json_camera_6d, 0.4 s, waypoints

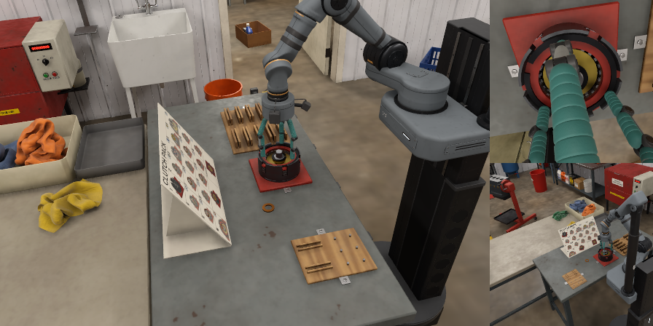R 114 -43 1339, 7 80 60, -73 -37 58, 96. Base. Camera 1753, -6 -80 -60
{"arm": {"position": [0.114, -0.043, 1.339], "rotation": [-0.683, 0.476, -0.554, -0.727, -0.372, 0.577], "gripper": 0.096}, "base": [0.000, 0.000, 0.000]}

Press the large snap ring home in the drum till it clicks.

{"arm": {"position": [0.114, -0.034, 1.346], "rotation": [-0.683, 0.476, -0.554, -0.727, -0.373, 0.577], "gripper": 0.095}, "base": [0.000, -0.001, 0.000]}
